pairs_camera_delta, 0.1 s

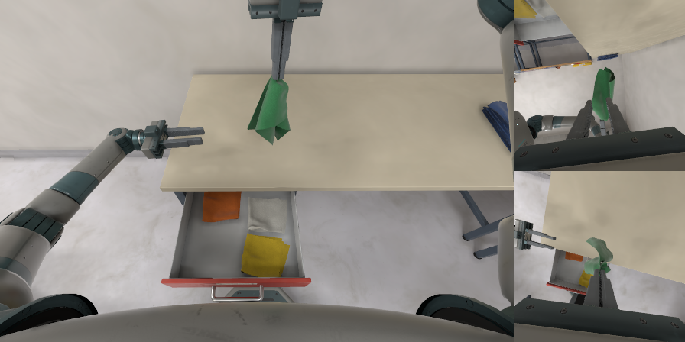R 50 -231 500, 0 58 82, 99 -10 8, 2. L -184 -113 684, 100 -6 -5, -2 -82 58, 33. Base. Head 0 55. Camera 1510, 0 -57 -82

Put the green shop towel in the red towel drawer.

R: position x=+3 y=-1 z=-7 rotation rx=+0.2 ry=-5.7 rz=-8.2 grip=-2 | L: position x=+14 y=+3 z=+6 rotation rx=+0.2 ry=+2.0 rz=-0.7 | base forward=+0 left=+0 turn_left=+0.0
